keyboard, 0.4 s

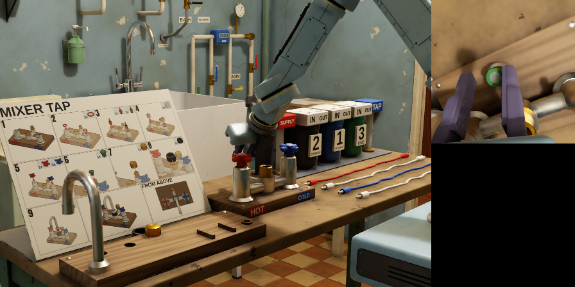R 80 313 1402, -28 82 50, 87 0 49, 28. Base. Camera 399, 0 20 98, 100 0 0

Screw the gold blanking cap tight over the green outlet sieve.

> a26 r38 s49 k5 e1 l3 z14
